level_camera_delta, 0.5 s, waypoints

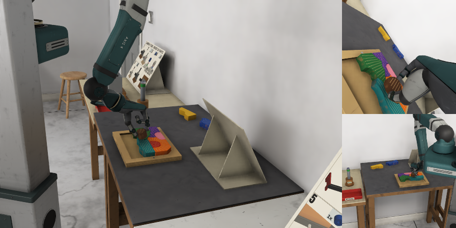R -86 481 1068, 29 96 1, 77 -24 59, 19, tips 15 23 124, 15 69 125, 7 45 63. Base. Camera 557, 2 36 93, 100 -4 0

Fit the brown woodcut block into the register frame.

R465510542503483495484t500508499i501491498m500500500 B500500500
